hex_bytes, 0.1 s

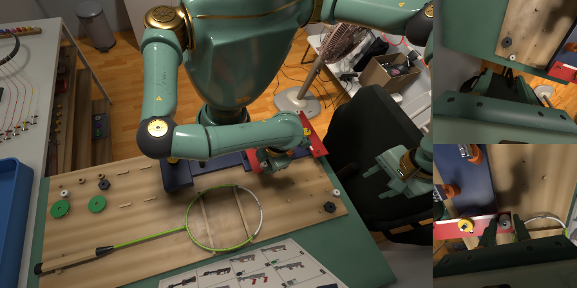R 175 620 275, -1 100 1, 36 1 -93, 35. L 457 541 186, 0 100 0, -36 0 93, 53. Base. Camera 733, 3 87 49, 100 -3 0

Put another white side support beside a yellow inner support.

7FF8067A2800800800ADF81483781380080080084D800800800
